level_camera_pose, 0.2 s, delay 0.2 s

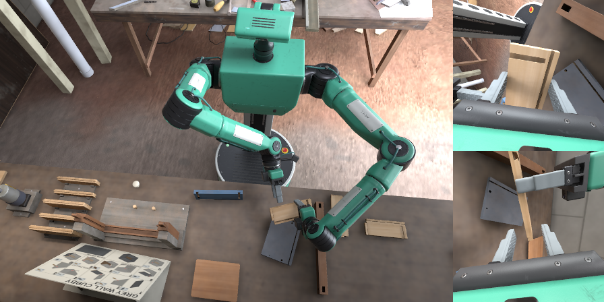R 142 1056 353, 16 64 -75, 14 -77 -62, 45. L 225 1100 309, -14 77 63, 17 64 -75, 69. Base. Camera 1269, -5 88 47, 100 5 0
R536764338516564425514423438045 L556775327486577563517564425069 B500500500

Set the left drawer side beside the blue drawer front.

R539775326 L556775327486577563517564425059
